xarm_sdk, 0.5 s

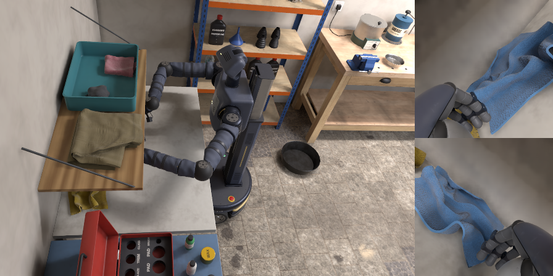R 623 86 846, 28 3 -96, 95 10 28, 32, tips 15 23 124, 21 70 125, 4 70 125, -13 71 122, -28 73 109. L 669 320 846, 26 -11 -96, -87 40 -28, 32, tips 15 -23 124, 21 -70 125, 4 -70 125, -12 -71 122, -27 -73 109. Base. Camera 464 1384 2204, -16 -66 -73, -99 10 13
right.set_servo_cartesian([623.0, 85.8, 846.4, 163.7, 0.0, 96.2])
right.set_gripper_position(282)
right.move_thumb(15.0, 23.5, 124.3)
right.move_index(21.2, 70.1, 125.3)
right.move_middle(3.9, 70.5, 125.2)
right.move_ring(-12.7, 70.6, 121.5)
right.move_little(-27.9, 72.9, 109.3)
left.set_servo_cartesian([669.3, 320.5, 846.2, -163.5, 0.5, -114.6])
left.set_gripper_position(281)
left.move_thumb(14.7, -23.5, 124.4)
left.move_index(20.9, -70.2, 125.3)
left.move_middle(4.0, -70.3, 125.4)
left.move_ring(-12.3, -71.1, 121.8)
left.move_little(-27.5, -72.8, 109.4)
base.move(0.0, 0.0, 0.0)

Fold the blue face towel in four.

right.set_servo_cartesian([635.2, 87.9, 844.4, 163.7, 0.0, 96.2])
right.move_thumb(15.1, 23.4, 124.3)
right.move_middle(4.0, 70.5, 125.2)
right.move_ring(-12.7, 70.7, 121.5)
right.move_little(-27.8, 73.0, 109.3)
left.set_servo_cartesian([682.1, 318.6, 843.6, -163.9, 0.1, -114.9])
left.set_gripper_position(287)
left.move_thumb(14.6, -22.8, 124.6)
left.move_middle(4.0, -70.6, 125.6)
left.move_little(-27.4, -73.0, 109.4)
base.move(-0.2, 0.0, 0.0)
